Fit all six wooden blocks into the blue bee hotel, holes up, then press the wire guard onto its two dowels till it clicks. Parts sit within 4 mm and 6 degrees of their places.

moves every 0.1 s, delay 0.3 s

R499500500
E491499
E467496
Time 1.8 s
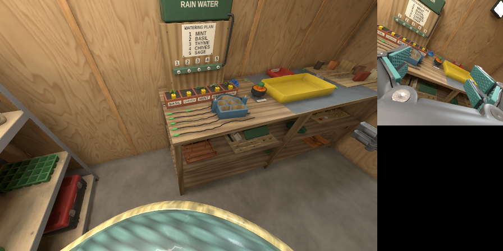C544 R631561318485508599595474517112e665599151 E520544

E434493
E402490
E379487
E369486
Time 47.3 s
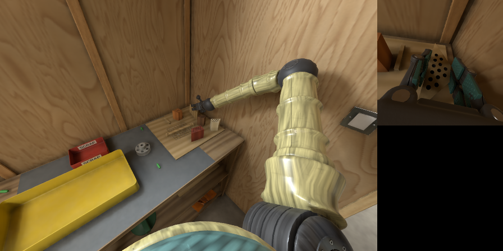C539 R517642492465553577591500542044e600538373 E469539

R497449485e493454480
R496457473500499500500e500458477
R494468461500498500500e507465475
R493481452500498499500e515476477
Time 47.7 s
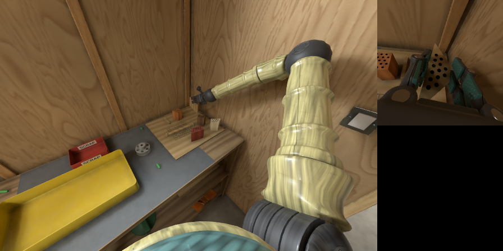C539 R516625491465553577591500542044e598524369 E469539

R492492448499498499500e518485479
R491498446499498500500e519490481
R492500446500497500500e519493482
R492500447500497500500
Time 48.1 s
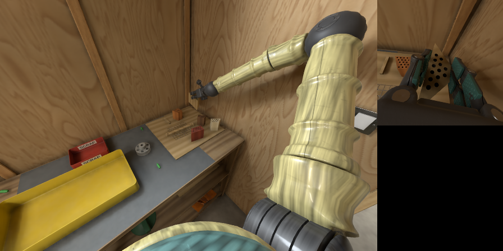C539 R514610473463554576590499544044e604508357 E469539

R492499450
R493500459499498500500
R494500469
R497500483
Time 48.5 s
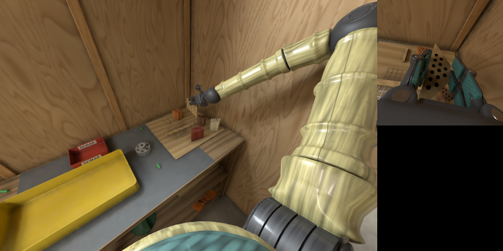C539 R511610450461554575588499547044e611505349 E469539

hold
hold
R499500500
hold
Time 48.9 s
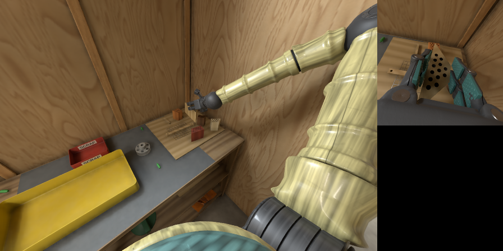C539 R510610440460554574588499548044e614505347 E469539

hold
B500500501
B500500506
B500500513
B500500520
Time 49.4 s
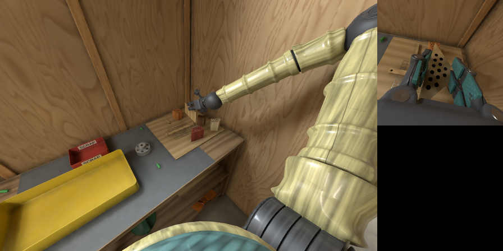C539 R510610440460554574588500548044e614505347 E469539

R498499499 B500500527
R498499499 B500500534
B500500540
R498499500 B500500546
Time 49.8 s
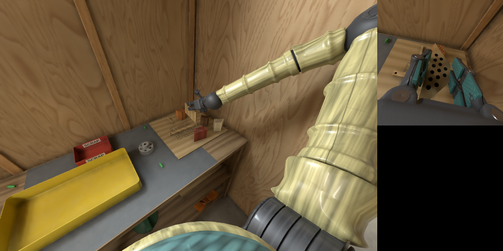C539 R510610440460554574588500548044e612505348 E469539

B500500552
R498499499 B500500558
B500500562
B500500567
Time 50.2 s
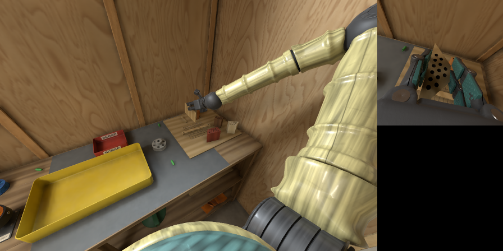C539 R509610440460554574588500548044e610505350 E469539

R499499499 B500500571
B500500575
B500500577
B500500580
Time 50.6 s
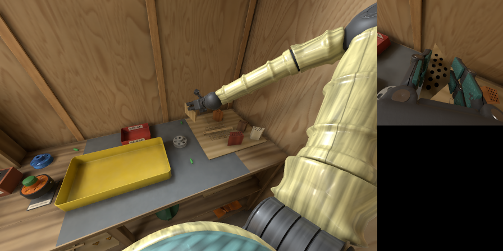C539 R509610440460554574588500548044e613505347 E469539

B500500582
R498499499 B500500583
B500500584
B500500584
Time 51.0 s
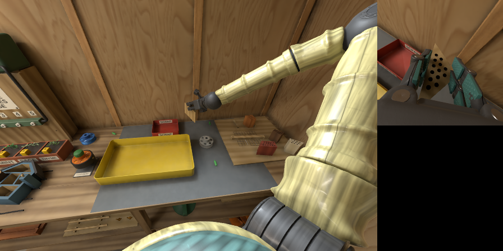C539 R509610440460554574588500548044e609505351 E469539

B500500584
B500500583
B500500581
B500500579
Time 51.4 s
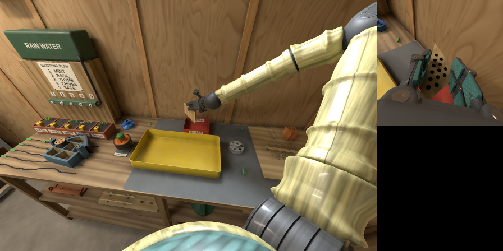C539 R508610440460555574588499548044e609505351 E469539

B500500577
B500500573
B500500569
R501499498 B500500565
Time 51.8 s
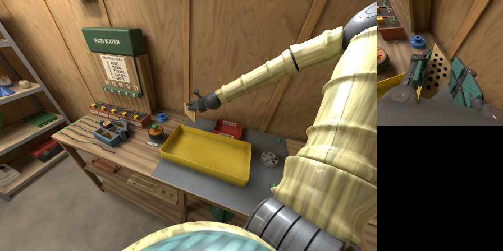C539 R508610440460555574588499548044e613505348 E469539

B500500561
B500500555
R500498499 B500500549
R501498499 B500500544
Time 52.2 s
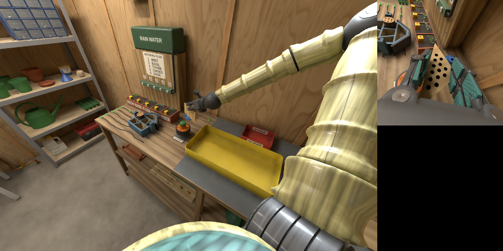C539 R509610440460555574588499548044e613505348 E469539

B500500538
B500500531
B500500524
R501499499 B500500518
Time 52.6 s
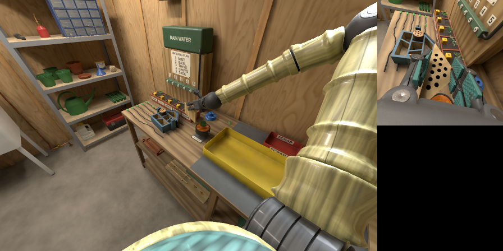C539 R509610440460554574588499548044e612505349 E469539

R502499499 B500500511
hold
hold
R499499501
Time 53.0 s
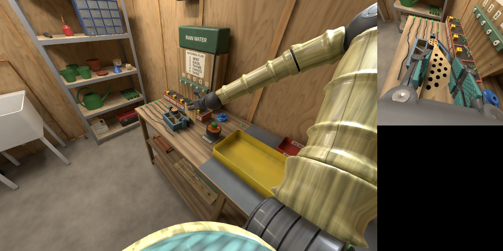C539 R509610440460554574588499548044e614505347 E469539

R496501511
R492503524500499500500
R488505536500498500500
R486507544500497500500
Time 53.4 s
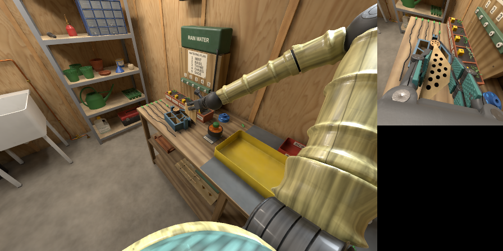C539 R509610440460554574588500548044e613505348 E469539

R485507549500497500500
R485506550500498500500e469510525
R485506548500498500500
R485508543500498500500
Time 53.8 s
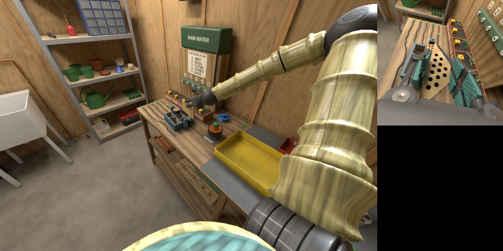C539 R504613457457555572586500551044e604510358 E469539

R488516533500498500500
R493524522
R497527510
R500524502
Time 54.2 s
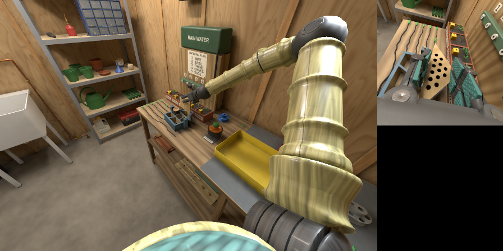C539 R498616475455555570584500554044e594513366 E469539

R500514499
hold
hold
R500498498
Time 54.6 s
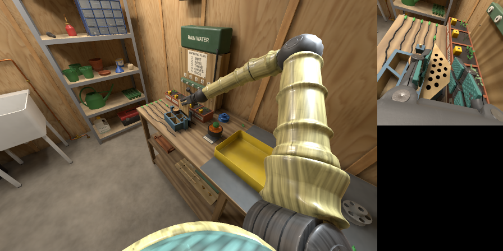C539 R496628481455555570584500554044e592526373 E469539

hold
hold
R499505499502500500500
R499509498
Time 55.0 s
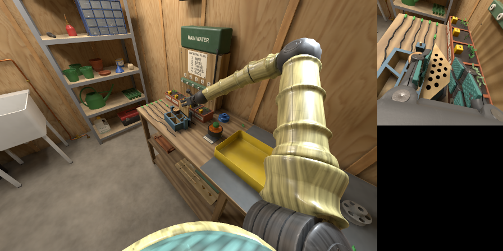C539 R496628481455555570584500554044e593526373 E469539

R500512499502500500500
R500513500
R500518499
R500522499
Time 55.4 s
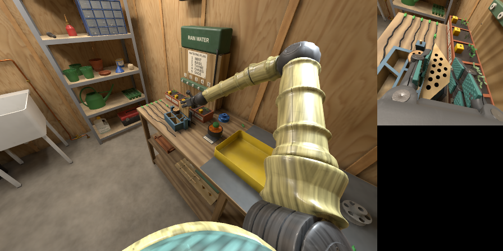C539 R496631481455554571584499554044e594530374 E469539

R500521499e501518506
R500516499
R500508499
hold
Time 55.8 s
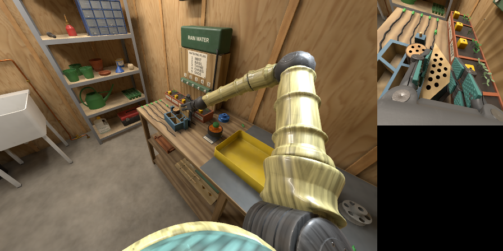C539 R496640481455554571584498554044e595538376 E469539

hold
R499499499
hold
hold
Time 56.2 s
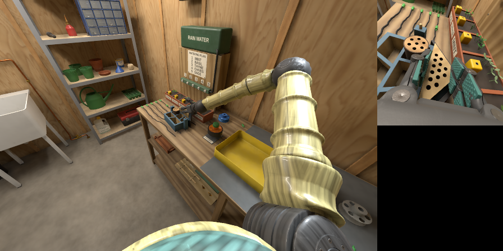C539 R496644481455553571584499555044e596540377 E469539

R499498499
R498498499
hold
hold
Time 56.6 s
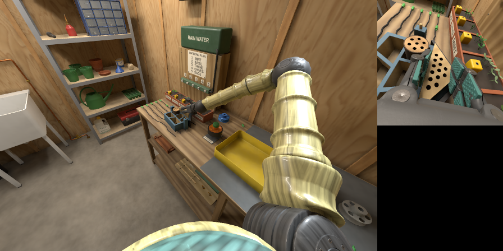C539 R496644481455554571584498554044e595540377 E469539

hold
R499499499500500500510
R499498499
R499488499
R500477499
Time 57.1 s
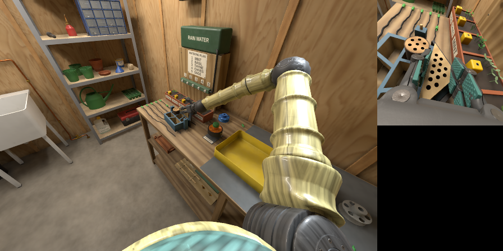C539 R496644481455554571584498555045e595540377 E469539

R500463499
R499456497500499499516
R503458491499497495500
R509467484498495490500
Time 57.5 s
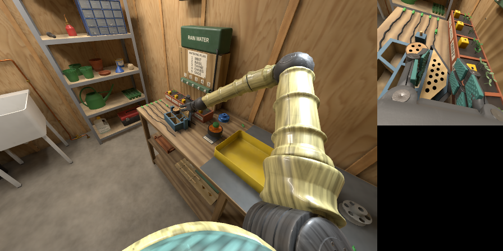C539 R496634481455553571584498555055e595533374 E469539

R513481479498493486500
R516494476497492484500
R517501475496491484500
R517501476496490484500
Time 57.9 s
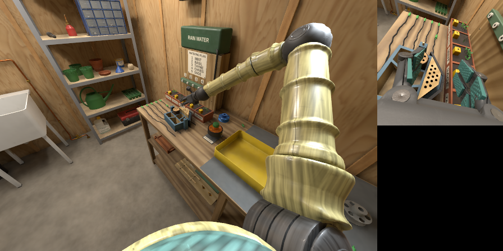C539 R499620475457560567579489561071e588511367 E469539

R516501475496490484500
R515501474496489485500
R515501474495489485500
R516502475495489485500
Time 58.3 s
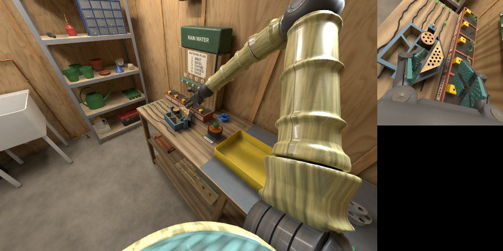C539 R507620465463572558565476572071e575494359 E469539

R515501475495488486500
R515501474494487487500e479484487
R516501474494487487500e481486488
R517502475494487487500
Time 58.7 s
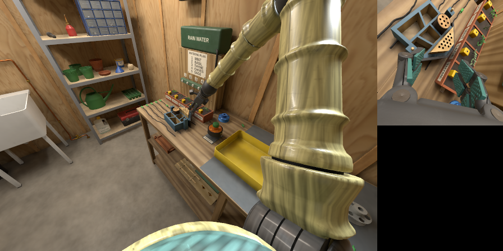C539 R513621455469582549549470582071e566486354 E469539

R515501477494488489500
R513501478494489490500
R511501482495491492500
R507501488496493494500
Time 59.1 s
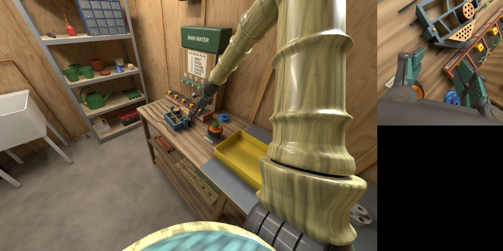C539 R520621445476590537527470592071e559479348 E469539

R504501494498496497500
hold
hold
hold
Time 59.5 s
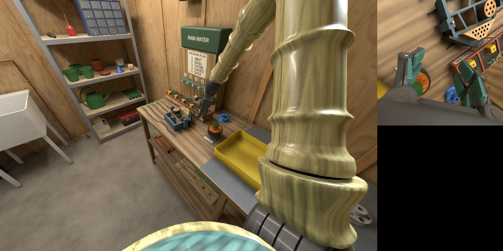C539 R524621438482594528512473596071e555476345 E469539

R500499499
B500500497
B500500490
B500500482
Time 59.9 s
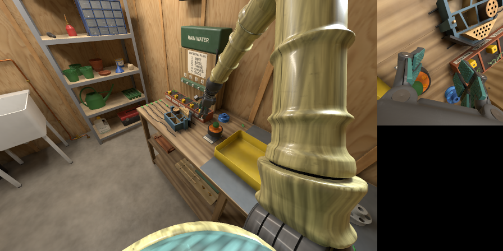C539 R524621438482594528512474596071e555476345 E469539

B500500475
R502500499 B500500467
B500500460
B500500454
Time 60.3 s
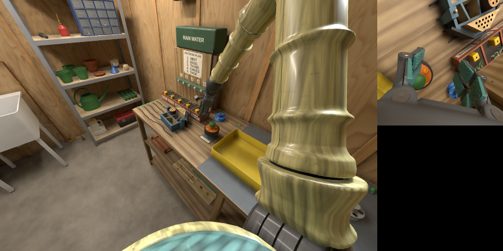C539 R525621438482594528512474596071e555476345 E469539

B500500448
R500499500 B500500442
R501499500 B500500437
B500500432
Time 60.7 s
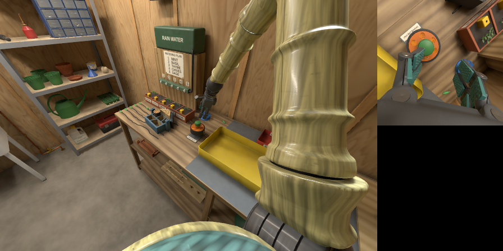C539 R525621438482594528512474596071e553476346 E469539

B500500428
R500499499 B500500424
B500500422
B500500419
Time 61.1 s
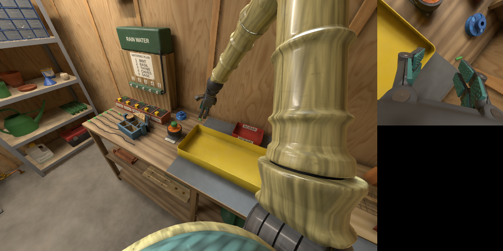C539 R525621438482594528512474596071e552476346 E469539

B500500417
R500500499 B500500416
B500500417
R500499499 B500500417
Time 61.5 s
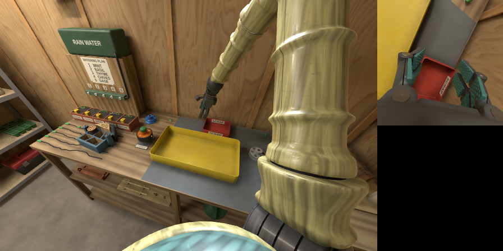C539 R525621438482594528512474596071e556476345 E469539

B500500418
B500500419
B500500422
B500500425
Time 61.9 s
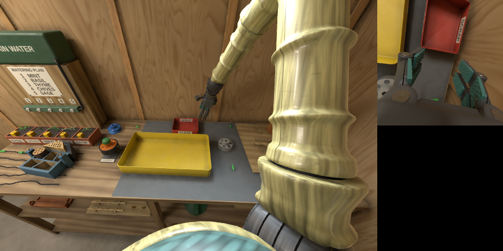C539 R526621438482594528512474596071e556476345 E469539

B500500429
B500500433
R498499499 B500500438
B500500443
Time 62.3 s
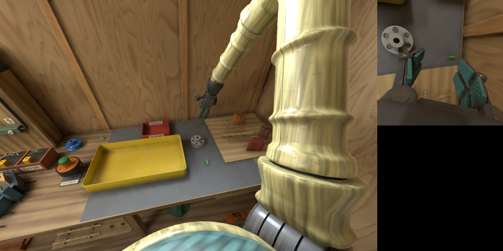C539 R526621438481594528512474596071e556476345 E469539

B500500449
B500500455
R499500500 B500500462
R498500500 B500500469
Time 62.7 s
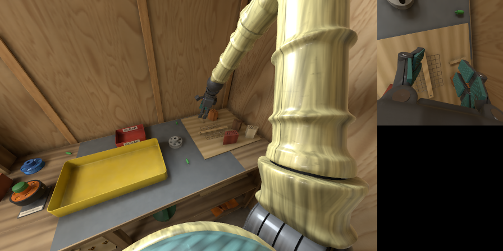C539 R525621438481594528512474596071e553476346 E469539

B500500476
B500500483
R498499500 B500500491
hold
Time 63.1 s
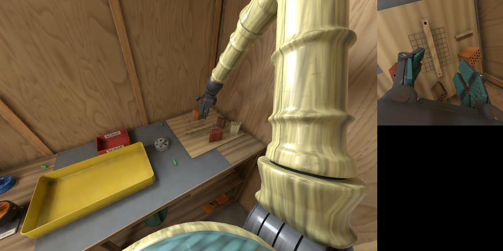C539 R525621438481594528512474596071e555476345 E469539

hold
R499500499
hold
hold
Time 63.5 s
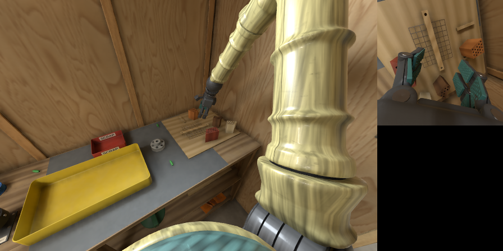C539 R525621438482594528512474596071e555476345 E469539

hold
R503501496499498498500
R508502492498495496500
R512504488496491495500
R515505485494489493500
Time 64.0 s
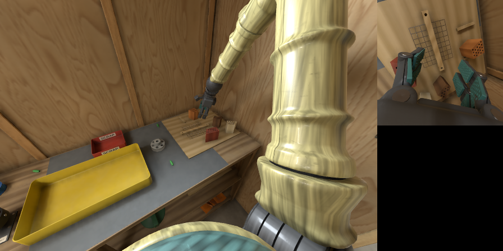C539 R525621438482594528511474596071e554476345 E469539

R519506483493487492500
R519507482493486492500
R520507481493486492500
R520508480492486492500
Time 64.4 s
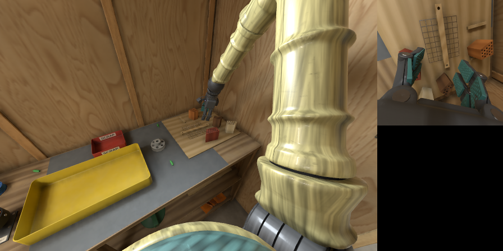C539 R530623434486597521498479598071e554476345 E469539

R518512482492487493500
R516518484493489495500e504509510
R511523490495492497500e503512514
R506524495497496498500e499513515
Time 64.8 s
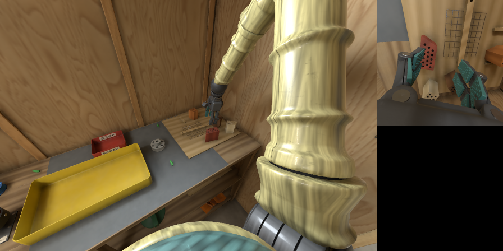C539 R539627425496600506473493596071e554477346 E469539

R501515498
hold
hold
hold
